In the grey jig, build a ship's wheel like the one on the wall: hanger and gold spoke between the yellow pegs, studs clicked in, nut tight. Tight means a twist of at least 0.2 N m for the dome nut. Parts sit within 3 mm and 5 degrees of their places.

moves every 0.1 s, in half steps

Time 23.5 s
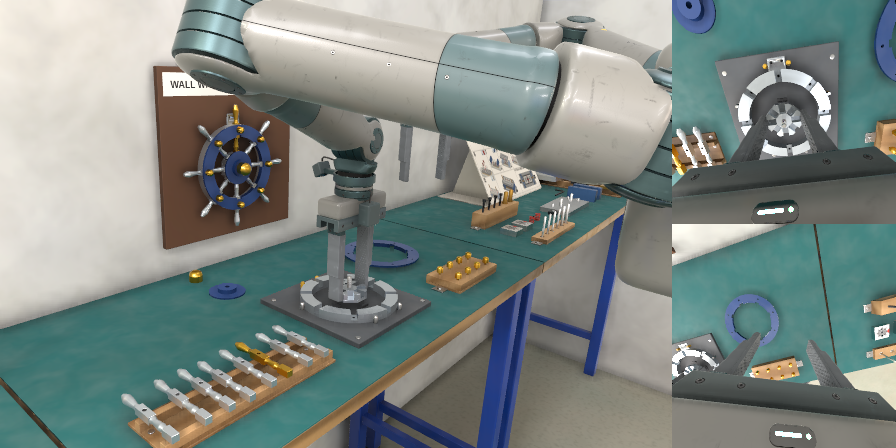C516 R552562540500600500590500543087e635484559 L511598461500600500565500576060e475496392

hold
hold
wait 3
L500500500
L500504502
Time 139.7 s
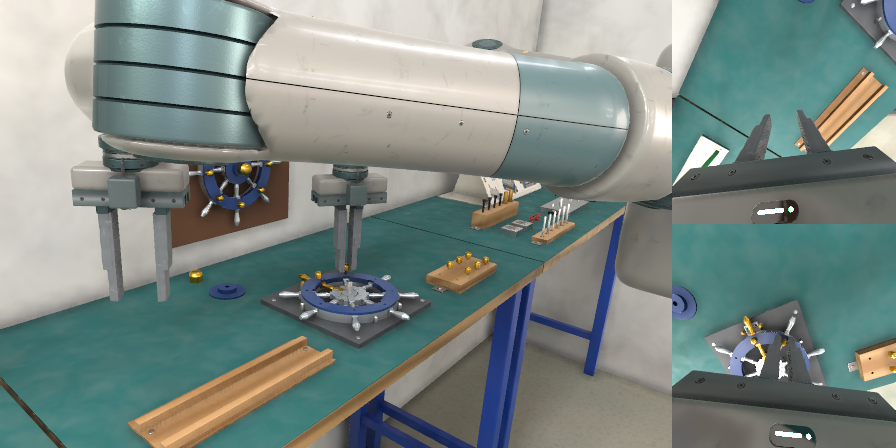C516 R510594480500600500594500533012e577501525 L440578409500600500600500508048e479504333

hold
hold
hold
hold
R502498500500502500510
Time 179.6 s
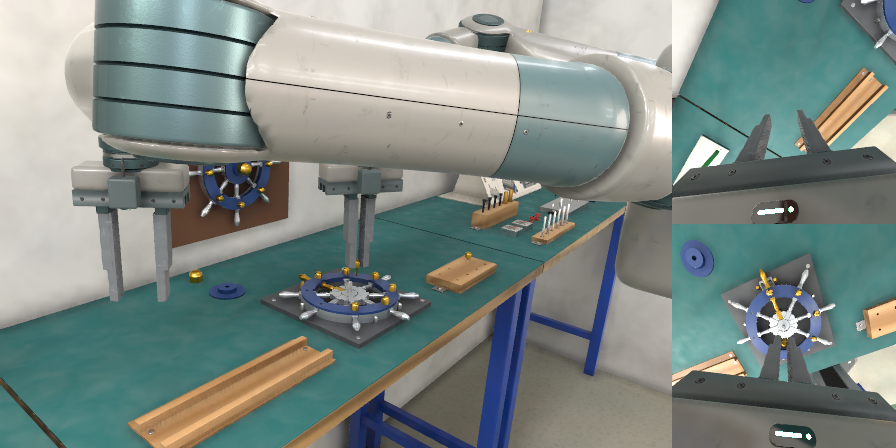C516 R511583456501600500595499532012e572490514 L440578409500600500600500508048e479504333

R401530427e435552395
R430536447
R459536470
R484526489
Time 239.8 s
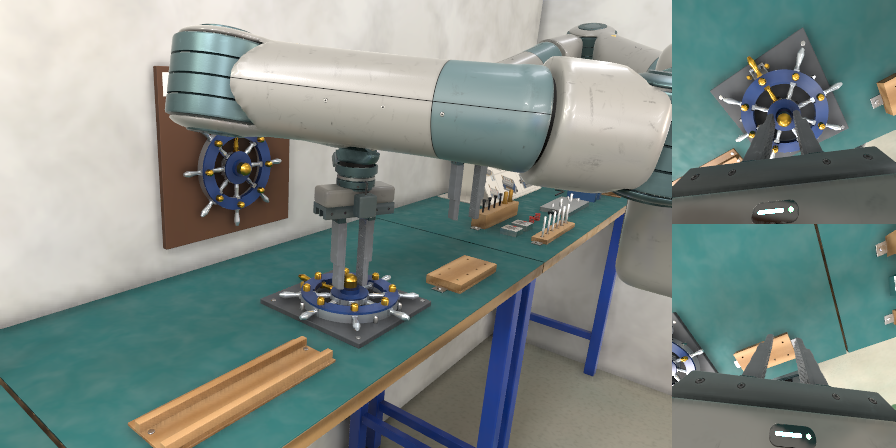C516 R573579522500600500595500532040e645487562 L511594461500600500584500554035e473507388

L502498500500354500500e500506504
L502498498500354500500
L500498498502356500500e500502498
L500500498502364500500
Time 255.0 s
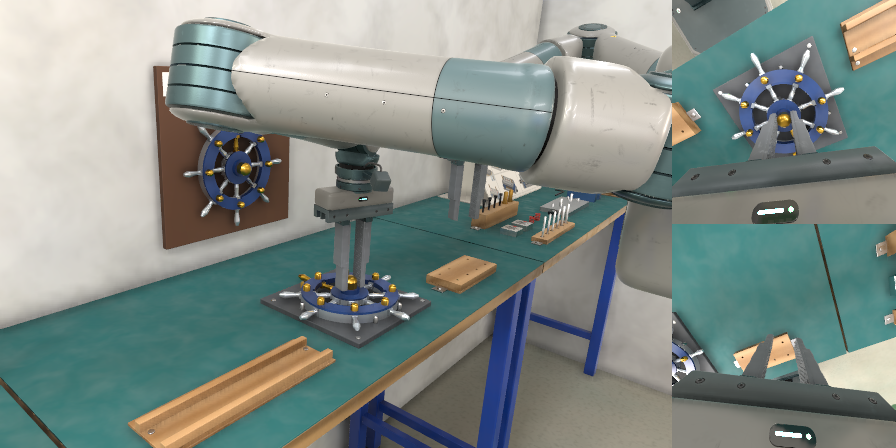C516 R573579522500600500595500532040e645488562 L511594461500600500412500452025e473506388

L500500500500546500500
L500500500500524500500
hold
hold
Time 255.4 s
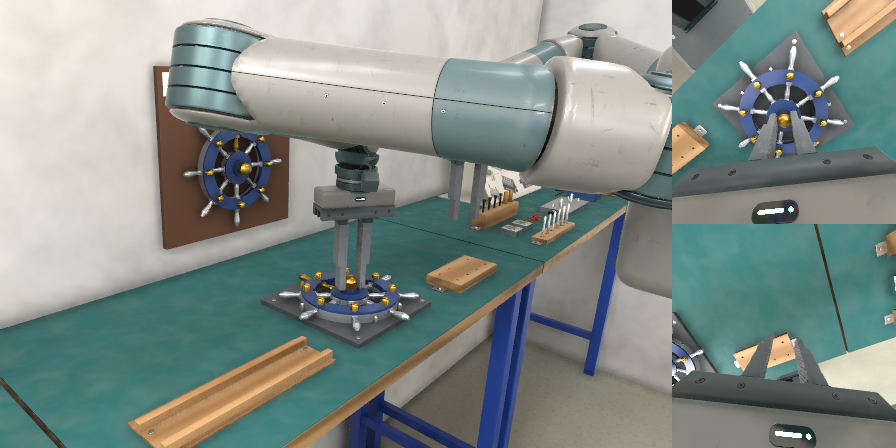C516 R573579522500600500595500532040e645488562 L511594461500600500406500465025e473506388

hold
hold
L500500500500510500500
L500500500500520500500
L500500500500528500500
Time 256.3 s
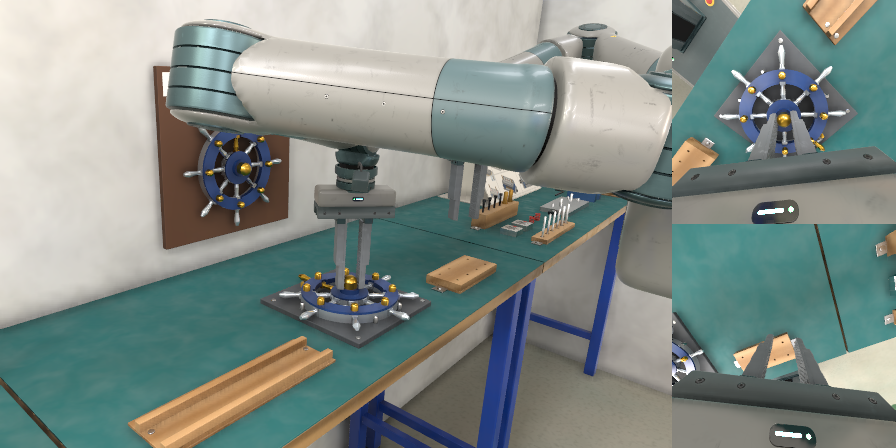C516 R573579522500600500595500532040e645488562 L511594462500600500402500482025e473506388

hold
hold
L500498498500502500510
L500496498e500490500
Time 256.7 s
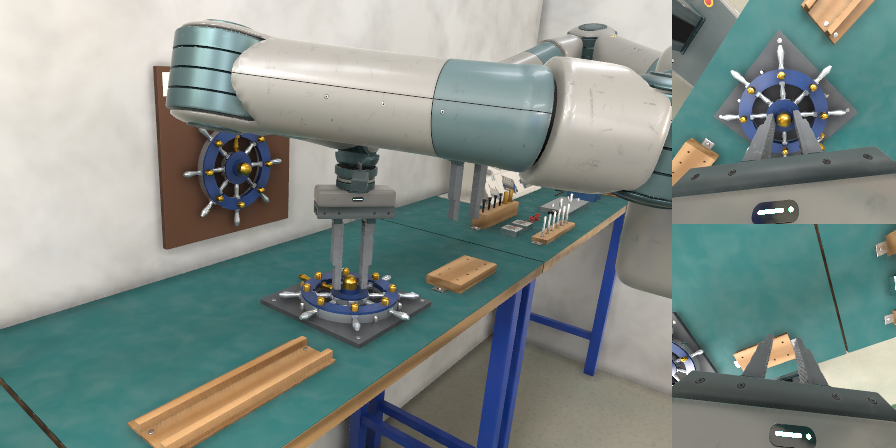C516 R573579522500600500595500532040e645488562 L511595462500600500401500483035e473507388

L502484498e500486498
L502470498
L502452498
L500438498
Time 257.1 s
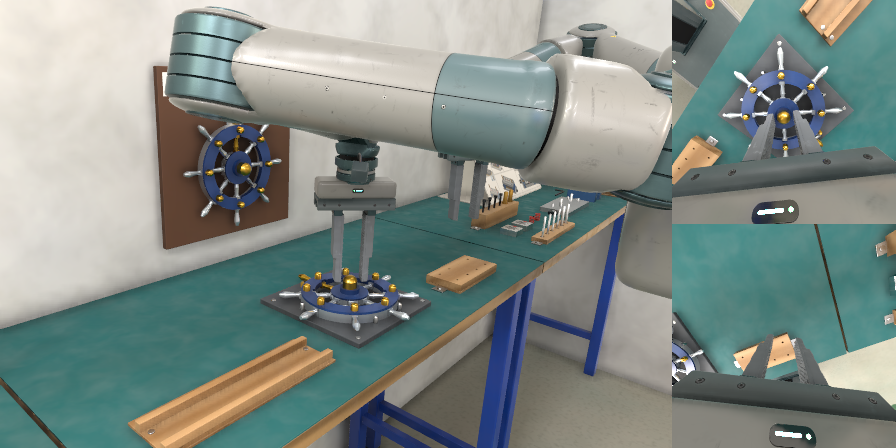C516 R573579522500600500595500532040e645488562 L511590461500600500401500484035e473504388

L498426494
L497422486500500500526
L489418473
L482418459e502458448
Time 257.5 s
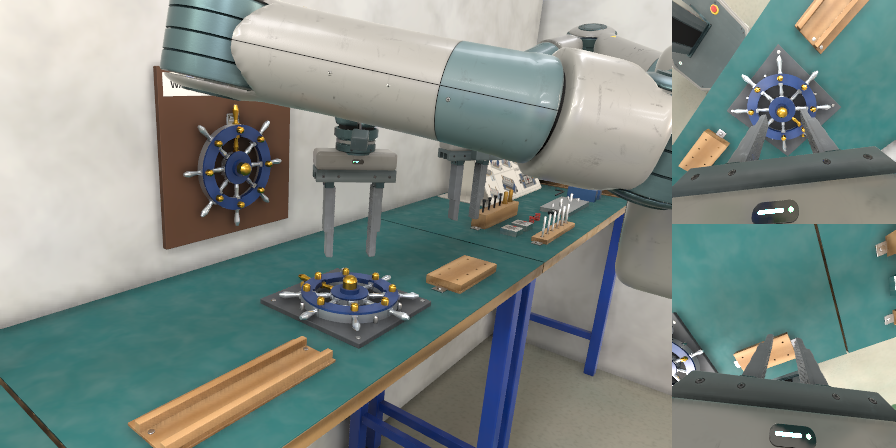C516 R573579522500600500595500532040e645488562 L510577459500600500401500484061e473498384

L471424441e502462424
L461434424e502472404
L452454404e503492384
L445470387e508506370
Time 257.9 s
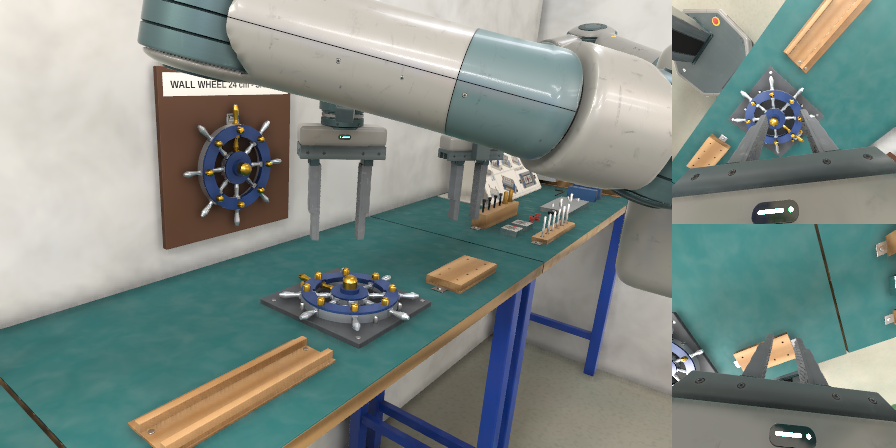C516 R573579522500600500595500532040e645488562 L503568447500600500401500484061e474492370

L440486377
L438496373
L440508379
L445516391
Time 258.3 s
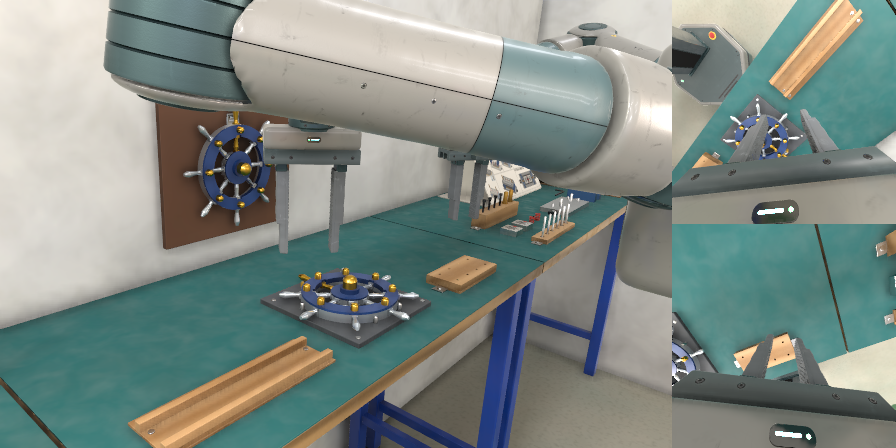C516 R573579522500600500595500532040e645488562 L494567429500600501401500484061e476497346

L462524420
L476526449
L489518475
hold
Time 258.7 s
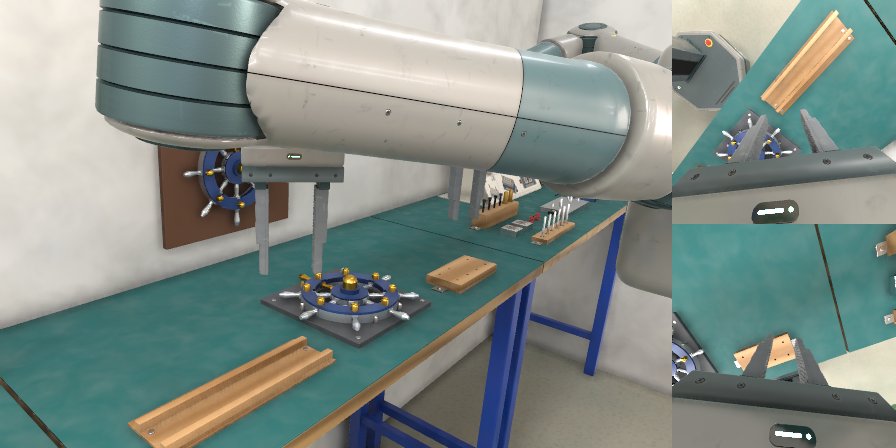C516 R573579522500600500595500532040e645488562 L488571419500600500401500484061e479502334

hold
hold
hold
hold
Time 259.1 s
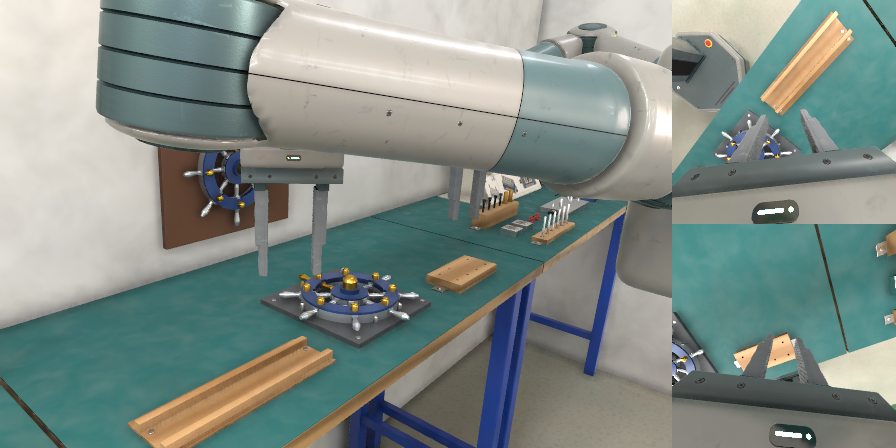C516 R573579522500600500595500532040e645488562 L488571419500600500401500484061e479502334

hold
hold
hold
hold
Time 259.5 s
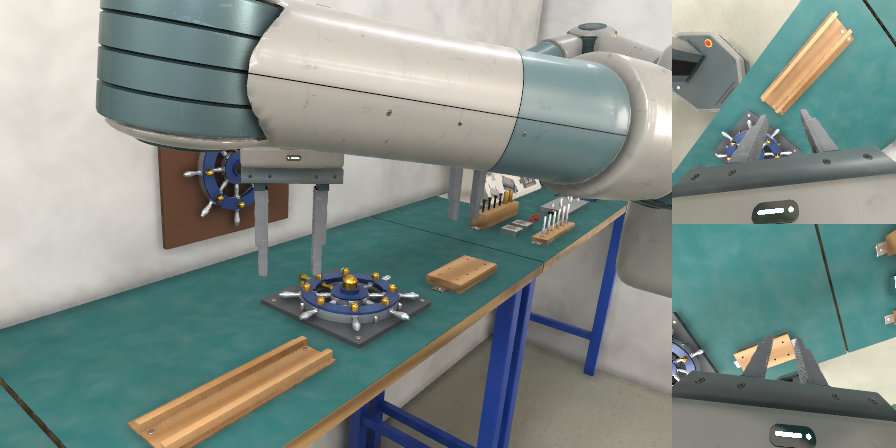C516 R573579522500600500595500532040e645488562 L488571419500600500401500484061e479502334

done
